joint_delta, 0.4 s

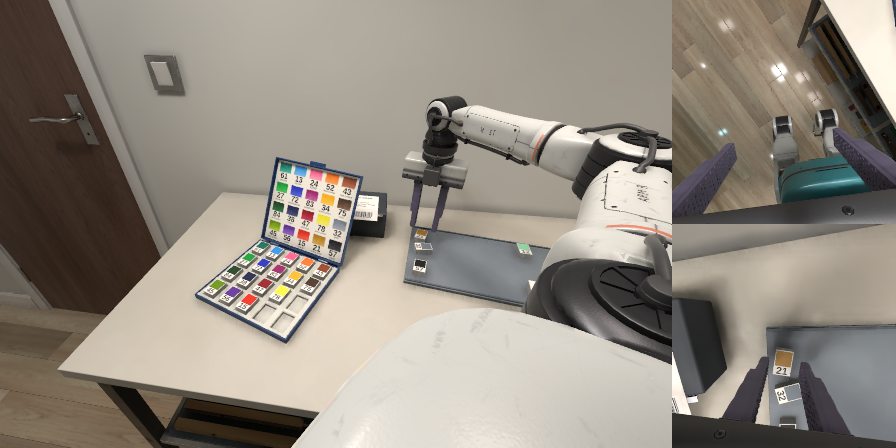R joints 89 98 -89 74 -90 90 57, 292 -691 55, 0 0 -100, -99 -15 0, 40. L joints 138 32 -91 110 -43 98 -98, 288 100 318, 0 0 -100, 0 -100 0, 128. Torso joints 290. Base. Head -55 35. Camera 120 -72 476, 47 -67 -57, -82 -57 0

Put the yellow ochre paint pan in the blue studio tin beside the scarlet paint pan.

R479497475499515458501500 E500500
